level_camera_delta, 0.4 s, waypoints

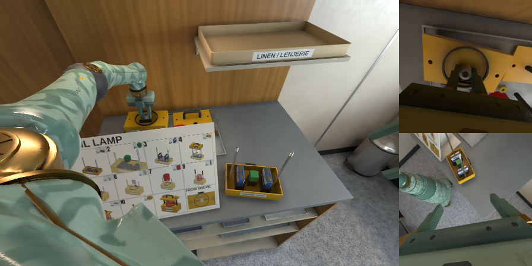R 427 329 253, -47 87 18, 36 0 93, 110. L -252 543 635, 0 100 0, 100 0 6, 26. Base. Head 39 46. Camera 618, 0 72 69, 100 0 0

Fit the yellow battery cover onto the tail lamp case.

R500500499500500500500 L545403463497548492474 B500500500 E499500
